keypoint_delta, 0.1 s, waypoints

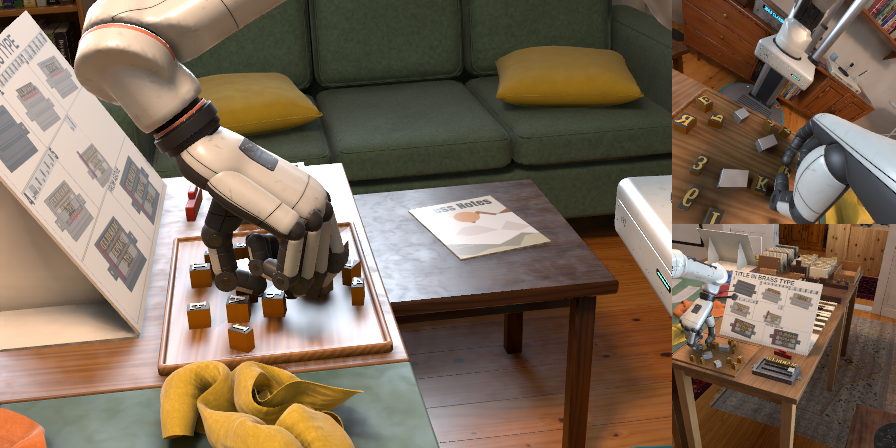R -86 452 840, -8 100 0, 99 8 -10, 5, tips 25 46 155, 25 84 156, 9 62 100, -14 57 89, -30 56 80. Camera 474, -2 40 91, 100 5 0

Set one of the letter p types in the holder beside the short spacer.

R499483501506500499495500501t500505498i500496499m500500496r500500497l501501497
